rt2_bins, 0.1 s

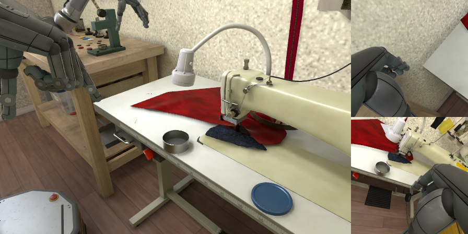R 414 -467 255, 0 0 -100, 100 0 0, 81, tips 18 -13 147, 18 121 149, 7 52 92, -12 47 79, -26 45 74. L 729 266 255, 0 0 -100, -100 0 0, 114, tips 18 13 147, 25 -124 148, 5 -124 149, -15 -125 145, -33 -123 122. Camera 464 -863 414, 33 80 -50, 92 -40 -4

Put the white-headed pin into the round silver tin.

0 130 129 127 128 128 128 81 128 130 129 129 125 128 128 128 128 128 128 128 128 128 128 128 128 128 128 128 128 0 128 128 128 128 128 128 128 128 128 128 128 128 128 128 128
